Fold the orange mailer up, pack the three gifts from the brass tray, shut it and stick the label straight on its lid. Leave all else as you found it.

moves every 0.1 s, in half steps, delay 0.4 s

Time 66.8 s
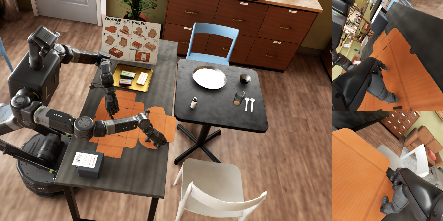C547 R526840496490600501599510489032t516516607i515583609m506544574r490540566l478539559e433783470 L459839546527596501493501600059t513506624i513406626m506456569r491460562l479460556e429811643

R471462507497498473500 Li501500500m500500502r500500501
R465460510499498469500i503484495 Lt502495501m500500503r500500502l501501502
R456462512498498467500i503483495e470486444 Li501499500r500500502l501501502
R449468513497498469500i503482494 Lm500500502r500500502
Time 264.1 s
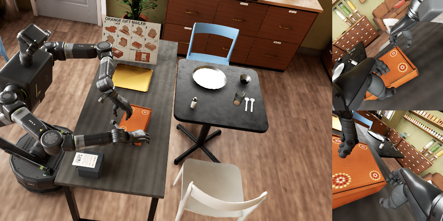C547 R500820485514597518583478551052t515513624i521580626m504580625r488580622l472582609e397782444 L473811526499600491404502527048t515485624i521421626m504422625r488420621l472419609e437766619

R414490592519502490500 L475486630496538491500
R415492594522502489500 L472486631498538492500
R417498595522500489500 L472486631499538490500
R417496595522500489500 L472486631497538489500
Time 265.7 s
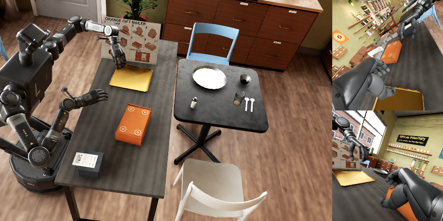C547 R438805549541570558573436525052t515513624i521580626m504580625r488580622l472582609e384810441 L457798614510597477461525589049t515485624i521421626m504421625r488420621l472419609e381776686

hold
hold
R499500497 L497498496
R497500496
hold
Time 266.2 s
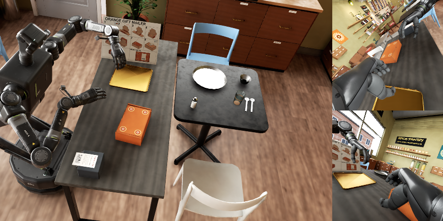C547 R437805551542569559573436524052t515513624i521580626m504580625r488580622l472582609e384811442 L457798614510597478461524589049t515485624i521421626m504421625r488420621l472419609e381776686

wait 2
B500497497
B501488489
B502475479
B502463468
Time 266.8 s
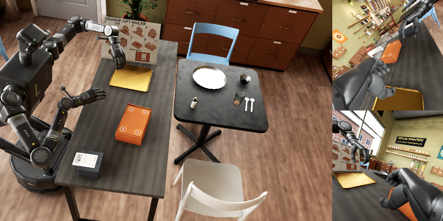C547 R437805550542569559573436524052t515513624i521580626m504580625r488580622l472582609e384811442 L457798614510597478461524589049t515485624i521421626m504421625r488420621l472419609e381776686

B502453459
B502444452
B502437446
B502434443
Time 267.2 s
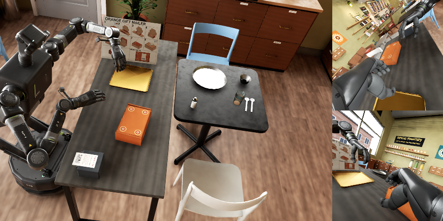C547 R436805540544569557573436521052t515513624i521580626m504580625r488580622l472582609e376811429 L458799603509597477464525590049t515485624i521421626m504421625r488420621l472419609e387776674

B502434442
B502435443
B502438446
B502445452
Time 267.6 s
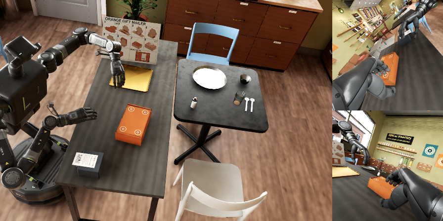C547 R428805500552569550576436510052t515513624i521580626m504580625r488580622l472582609e351811399 L459798559506597476478524594049t515485624i521421626m504421625r488420621l472419609e400776639

B502453458
B501462466
B501474477
B501487489
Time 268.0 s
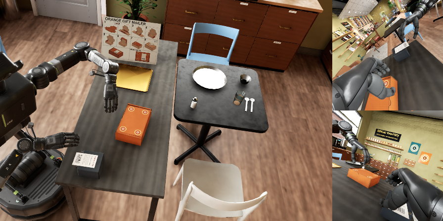C547 R412805459560569541576435498052t515513624i521580626m504580625r488580622l472582609e322811373 L453798512502597476494524597049t515485624i521421626m504421625r488420621l472419609e407776602

hold
hold
hold
hold
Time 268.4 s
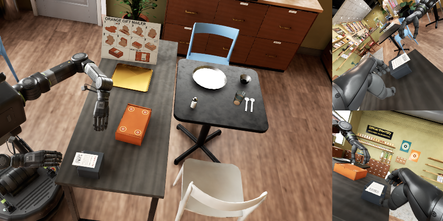C547 R401805438563569536576435491052t515513624i521580626m504580625r488580622l472582609e308811363 L446798488500597476502524597049t515485624i521421626m504421625r488420621l472419609e408776585

hold
hold
hold
hold
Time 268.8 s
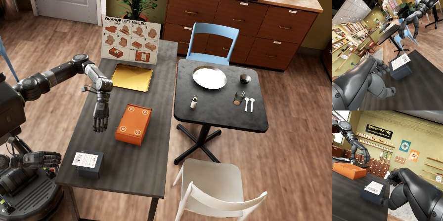C547 R402805439563569535576436491052t515513624i521580626m504580625r488580622l472582609e307811362 L446799488499597475502525597049t515485624i521421626m504421625r488420621l472419609e408776584

hold
Re502472488
Re506446478
Re508434477
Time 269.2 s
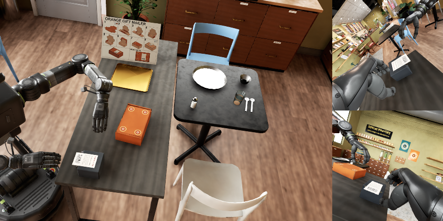C547 R401805438563569535576436491052t515513624i521580626m504580625r488580622l472582609e307811362 L446798487500597476502524597049t515485624i521421626m504421625r488420621l472419609e408776584

Re508436482
Re509436484
Re510436487
Re512436491
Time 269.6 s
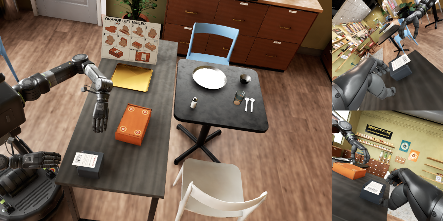C547 R401805438563569535576435491052t515513624i521580626m504580625r488580622l472582609e308803359 L446798487499597476502524597049t515485624i521421626m504421625r488420621l472419609e408776584

Re510444494
hold
hold
hold
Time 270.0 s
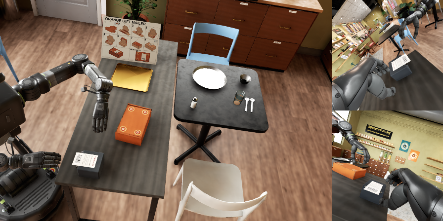C547 R401805438563569535576435491052t515513624i521580626m504580625r488580622l472582609e310789356 L446799487499597476502524597049t515485624i521421626m504421625r488420621l472419609e408776584

hold
R502510508499500493500t500503500i500498500m500498500r500498500l500497500
R509524521498500483500t500508500i500492500m500492500r500492500l500491500
R517540535498498471500t500505500i500494500m500494500r500494500l500495500e522592526
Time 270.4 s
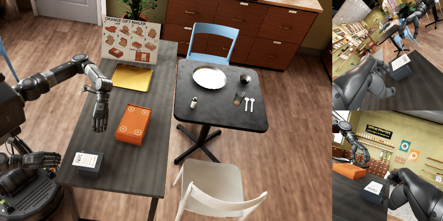C547 R401805438563569535576436491052t515513624i521580626m504580625r488580622l472582609e310786356 L446798487499597476502524597049t515485624i521421626m504421625r488420621l472419609e408776584

R524550543497498464500t500509499i500496499m500498499r500495500l500496500e521612540
R525558549496498461500t500501500i500498500m500498500l500498500e515622552
R528556548496498461500t500503500i500495500m500495500r500495500l500495500e509614558
R542546535496498470500t500502501i500496501m500496501
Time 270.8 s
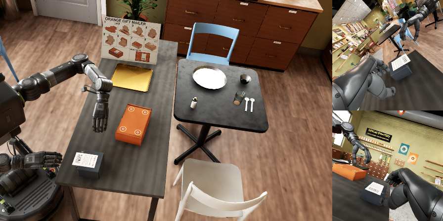C547 R404809442570562535568427492041t515518624i521574626m504574625r488575622l472576609e313797359 L446799487499597476502524597049t515485624i521421626m504421625r488420621l472419609e408776584

R556532518497498480500t500503500i500496500m500495500
R553514504m500499500
R538504498t501513497i500492498m500495499
R523498497t500501500i500499500m500499500
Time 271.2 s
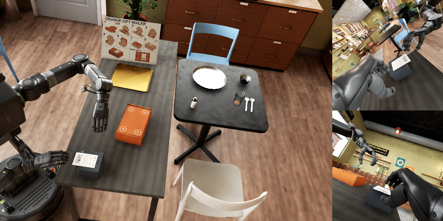C547 R412821451583544534549413495034t515522624i521570626m504571625r488570622l472572609e316818369 L446798487500597476502524597049t515485624i521421626m504421625r488420621l472419609e408776584

R514498496t500504500i500498500m500498500
Rt499495502i500504501m500501501
Rt500497501m500501500
Ri500502500
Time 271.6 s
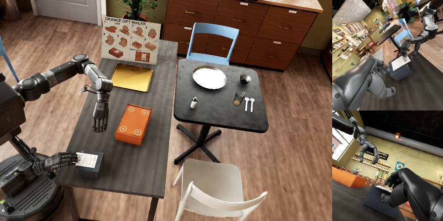C547 R421823451584541535545411496021t516530623i521565625m504567625r488569622l472571609e321821374 L446798487499597476502524597049t515485624i521421626m504421625r488420621l472419609e408776584

hold
hold
hold
Rt500506500i500495500m500495500r500495500l500495500
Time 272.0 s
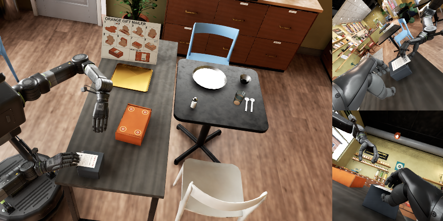C547 R422823451584541535545411496028t515526625i521568626m504568625r488569622l472571609e321821374 L446798487499597476502524597049t515485624i521421626m504421625r488420621l472419609e408776584

R500498500
Rt500506500i500495500m500495500r500494500l501495500e505494498
Rt500506500i500495500m500495500r500494500l501495500
Rt500505500i500495500m500495500r500495500l500495500
Rt500505500i500495500m500495500r500494500l500495500
Rt500505500i500495500m500495500r500494500l500495500
Rt500505500i500495500m500495500r500494500l500495500
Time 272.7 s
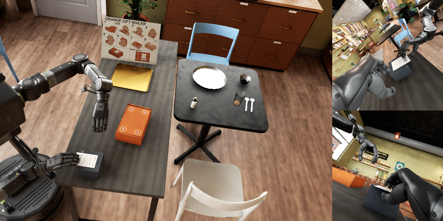C547 R422823451584541535545411496018t515531625i521564625m504564625r488564622l472566609e321821374 L446798487499597476502524597049t515485624i521421626m504421625r488420621l472419609e408776584

Rt500505500i500495500m500495500r500499499l500495500
Rt500501500i500494500m500499500r500500499l500495500
Rt500506498i500498499m500498499r500497499l500495500
Rt500511496i500497498m501497498r500498499
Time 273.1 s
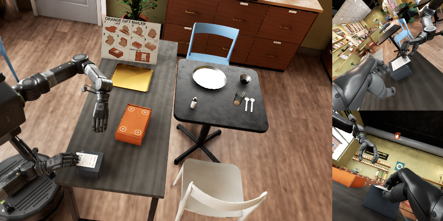C547 R422823451584541535545411496005t515537625i521557626m504557625r488557622l472559609e322821374 L446798487499597476502524597049t515485624i521421626m504421625r488420621l472419609e408776584

Rt501517494i499496497m501495498
Ri499494497m501494497r500497499
Rt501513495l500499500
Ri500493497
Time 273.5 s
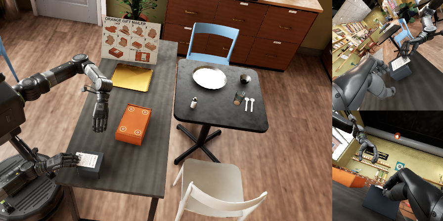C547 R422823451584541535545411496001t515538625i521553626m504556626r488557622l472553609e322821374 L446798487499597476502524597049t515485624i521421626m504421625r488420621l472419609e408776584

Rm500493497r501496498
hold
hold
R496500500r500497499
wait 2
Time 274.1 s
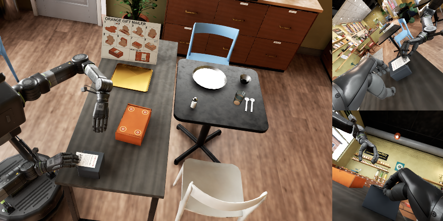C547 R422822451584541534545411496000t515542624i521553625m504556626r487557622l472551609e322820374 L446798487499597476502524597049t515485624i521421626m504421625r488420621l472419609e408776584

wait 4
R497494498
R498486499
R503470499
R507454499
R510430494e526454487
R514406487500504500500t500506498i499495498e531434481
R509402468500508500500e519428474
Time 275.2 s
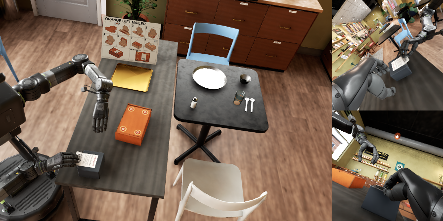C547 R423820451584541535545411496000t516543624i521553625m504554625r488555621l472551609e323819373 L446799487499597476502524597049t515485624i521421626m504421625r488420621l472419609e408776584

R502416439500516500500m500496498e497438469
R493446411500524500500m500497498e471456465
R487470396501528498500e457476467
R486488391501530498500e450488470
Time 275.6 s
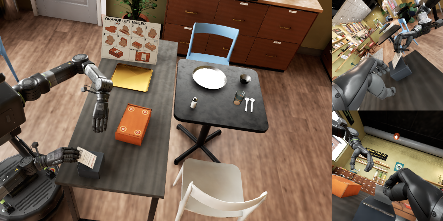C547 R426803448585541532545411495000t516542624i521554625m504554625r488554621l472551609e327807369 L446798487500597476502524597049t515485624i521421626m504421625r488420621l472419609e408776584

R487494389500530500500e448492473
R484494394500530500500e451490477
R483496399500528500500e453492481
R488496415500524500500e464494487
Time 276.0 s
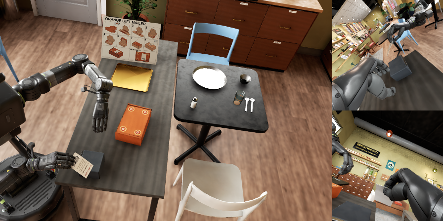C547 R424796427590541516543411486000t515542624i520554625m504554625r488554621l472551609e319801362 L446799487499597476502524597049t515485624i521421626m504421625r488420621l472419609e408776584

R492496441498516499500e477496492
R494496467498510499500
R496498486500504500500
hold
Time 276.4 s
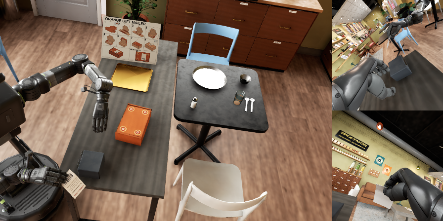C547 R421795406591541498540411478000t515542624i520554625m504554624r488554621l472551609e309799358 L446798487499597476502524597049t515485624i521421626m504421625r488420621l472419609e408776584

hold
hold
B500505502
B499513507
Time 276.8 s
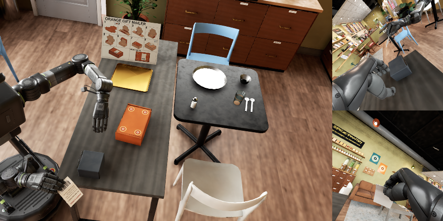C547 R421795401591541494539411477000t515542624i520554625m504554624r488554621l472551609e308799357 L446798487499597476502524597049t515485624i521421626m504421625r488420621l472419609e408776584

B498524513
B497533518
B496541521
B495548525
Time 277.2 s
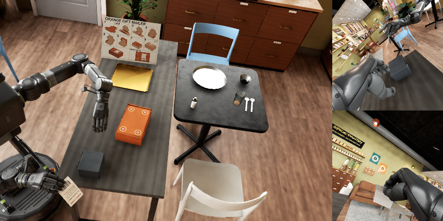C547 R422795403591541495539411476000t515542624i520554625m504554624r488554621l472551609e310799359 L447798489500597476502524597049t515485624i521421626m504421625r488420621l472419609e409776587

B494555529
B494560532
B493563533
B493565534
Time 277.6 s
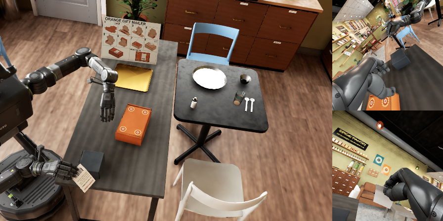C547 R433795422591541500540411479000t515542624i520554625m504554624r488554621l472551609e321799369 L454798509501597476497524597049t515485624i521421626m504421625r488420621l472419609e410776600

B492566535
B493565535
B493562533
B494558531
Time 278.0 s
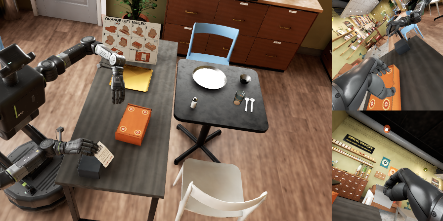C547 R452795456591541508542411483000t515542624i520554625m504554624r488554621l472551609e344799392 L464799545503597476488524596049t515485624i521421626m504421625r488420621l472419609e412776631

B495552527
B495546525
B496538520
B497529516
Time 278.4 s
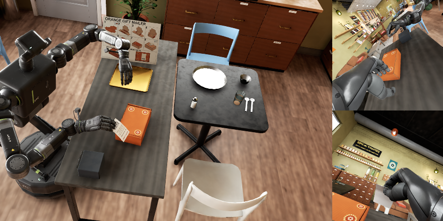C547 R467795495589541517544411487000t515542624i520554625m504554624r488554621l472551609e366799421 L471799584505597476478525594049t515485624i521421626m504421625r488420621l472419609e410776665

B499520510
B499511506
hold
hold
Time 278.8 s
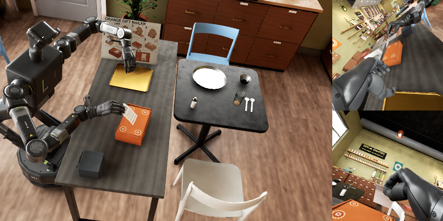C547 R476795524588541524544411490000t515542624i520554625m504554624r488554621l472551609e383799445 L473799613507597476471525593049t515485624i521421626m504421625r488420621l472419609e406776692

hold
hold
hold
hold
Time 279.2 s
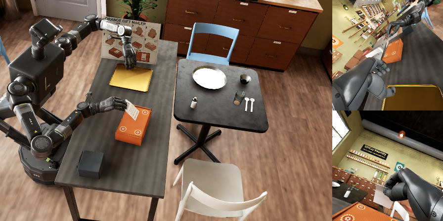C547 R477795527588541524545411490000t515542624i520554625m504554624r488554621l472551609e384799448 L473798616508597477470524592049t515485624i521421626m504421625r488420621l472419609e406776696

hold
hold
hold
Re508472498
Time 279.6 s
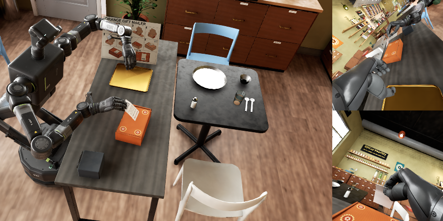C547 R477795527588541525545411491000t515542624i520554625m504554624r488554621l472551609e385799449 L473799617507597477470524592049t515485624i521421626m504421625r488420621l472419609e405776696

Rt500505498e516444495
R498496499e520430497
Re518432501
Re518430505
Re518432508
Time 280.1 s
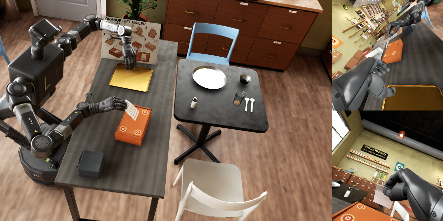C547 R477795527588541525544411491000t515542624i520554625m504554624r488554621l472551609e385797448 L473798616508597477470524592049t515485624i521421626m504421625r488420621l472419609e405776696

Re520430513
Re518430517
Re519430524
Re512450516
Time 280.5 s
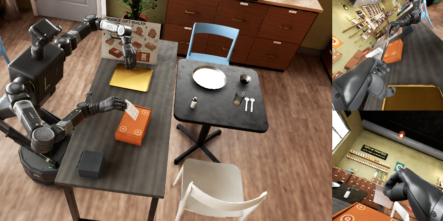C547 R477795527588541525544411491000t515542624i520554625m504553624r488554621l472551609e390779449 L473798616508597477470524592049t515485624i521421626m504421625r488420621l472419609e405776696

hold
hold
hold
hold
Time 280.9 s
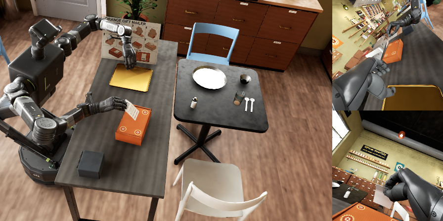C547 R477795527588541525544411491000t515542624i520554625m504553624r488554621l472551609e393766452 L473798616508597477470524592049t515485624i521421626m504421625r488420621l472419609e405776696

R514508487 L505498480
R532524476e505516503 L511500456500502500500
R544552470500502500500e512530507 L521504422500504500500
R541570472e512554507 L530506398500506500500
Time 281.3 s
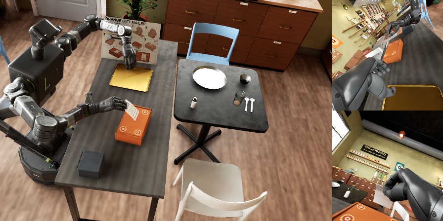C547 R477795527588541525545411491000t515542624i520554625m504553624r488554621l472551609e393766452 L473798616508597477470524592049t515485624i521421626m504421625r488420621l472419609e406776696

R516566484e503566499 L532504385500506500500
R488548493 L532504382501506498500
R477536501 L532502382501506498500
R479528504 L533502383498506499500
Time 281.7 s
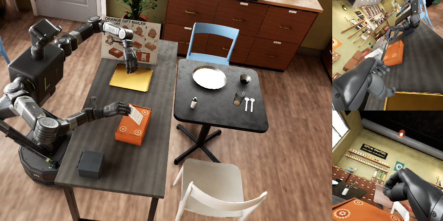C547 R485805522588541524545411491000t515542624i520554625m504553624r488554621l472551609e395772453 L477800602507597477473524593049t515485624i521421626m504421625r488420621l472419609e417776689

R486522504 L533504383498506499500e573496415
R490514501 L532506385501506498500e567492409
R493506501 L533504383501506498500e563494400
L533504383498506499500e556500396
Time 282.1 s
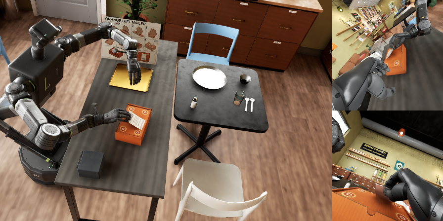C547 R483814522588541524544411490000t515542624i520554625m504553624r488554621l472551609e394781452 L485801578505597477477524594049t515485624i521421626m504421625r488420621l472419609e435776674

L533504383498506499500e547500391
L532506385499506497500e539500386
L532504385499506497500
L534506386
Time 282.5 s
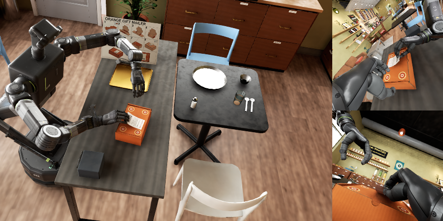C547 R482816522588541524544411490000t515542624i520554625m504553624r488554621l472551609e394783453 L491802556504597477481524595049t515485624i521421626m504421625r488420621l472419609e446775659

L531518396500504500500
L525530406
L516534438499502497500
L509528468
